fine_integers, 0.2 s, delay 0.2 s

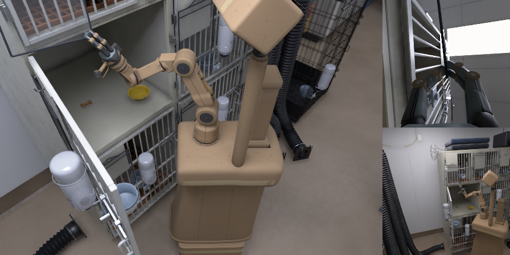R 442 3 1515, 45 21 87, -69 69 19, 0, tips 0 -6 122, 10 6 123, -10 7 123. Camera 146 831 1973, -2 -69 -73, -100 2 0
44161,323,151526,-77,5325,8158,0,0,-592,12161,967,571,12264,-967,717,12296

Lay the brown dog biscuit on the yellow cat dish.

46641,3000,150893,358,4246,8147,0,0,1657,10748,967,-1045,11448,-967,-1178,11341
